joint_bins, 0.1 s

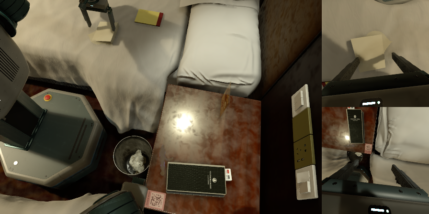R joints 113 42 -100 85 -74 98 -138, 654 -307 300, 0 0 -100, 0 -100 0, 128. L joints 113 125 -123 136 71 -89 -76, 212 553 4, 2 0 -100, -100 1 -2, 125. Torso joints 423. Camera 706 -284 904, -8 43 -90, 98 21 1

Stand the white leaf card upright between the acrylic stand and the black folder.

128 128 128 128 128 128 128 255 128 128 128 128 128 128 128 250 128
